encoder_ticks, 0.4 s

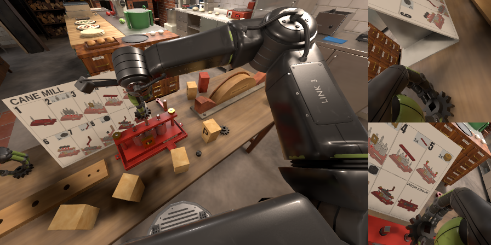R joints 114 12 -99 104 -106 77 -91, 460 61 1008, 1 2 -100, 99 13 1, 20, tips 14 28 124, 23 63 125, 5 63 125, -10 43 56, -22 42 51. L joints 68 77 -79 52 129 -74 -88, 427 583 827, 0 2 -100, -60 80 2, 21, tips 16 -28 124, 23 -65 124, 6 -63 125, -10 -43 56, -22 -41 51. Torso joints 352. Base. Camera 98 -15 1318, 64 -15 -76, -23 -97 0
3349,2182,926,3226,847,2922,1008,20,14,28,124,23,63,125,5,63,125,-10,43,56,-22,42,51,2825,2924,1150,2634,3519,1202,1043,21,16,-28,124,23,-65,124,6,-63,125,-10,-43,56,-22,-41,51,352,0,0,2048

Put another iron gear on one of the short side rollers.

3334,2187,912,3241,817,2908,1024,5,15,45,119,22,55,123,6,54,121,-11,42,56,-21,41,52,2825,2924,1150,2633,3519,1202,1042,6,15,-41,121,22,-63,124,6,-52,121,-10,-43,55,-21,-41,51,352,0,0,2048
